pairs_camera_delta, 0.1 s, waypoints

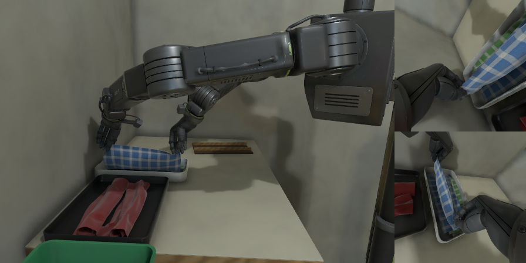R -65 63 918, -8 100 2, -64 -7 77, 0, tips 15 40 102, 19 47 105, 3 43 103, -11 42 102, -23 44 92. L -286 53 921, -36 91 18, 12 24 -96, 0, tips 13 -35 105, 20 -42 106, 2 -42 106, -10 -38 103, -23 -40 92. Base. Camera 373, 2 -97 -24

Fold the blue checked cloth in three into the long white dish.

R: position x=+0 y=+4 z=+11 rotation rx=+1.2 ry=-0.2 rz=-2.0 thumb thumb_x=+0 thumb_y=+11 thumb_z=-6 index index_x=-2 index_y=-10 index_z=-4 middle middle_x=+0 middle_y=-1 middle_z=+0 ring ring_x=+0 ring_y=+0 ring_z=+0 little little_x=-1 little_y=+1 little_z=+0 | L: position x=-1 y=+3 z=+11 rotation rx=+0.3 ry=-0.8 rz=-0.3 thumb thumb_x=+3 thumb_y=-22 thumb_z=-10 index index_x=-4 index_y=+13 index_z=-6 middle middle_x=+2 middle_y=+8 middle_z=-4 ring ring_x=+0 ring_y=+0 ring_z=+0 little little_x=+0 little_y=+0 little_z=+0 | base forward=+0 left=+0 turn_left=+0.0
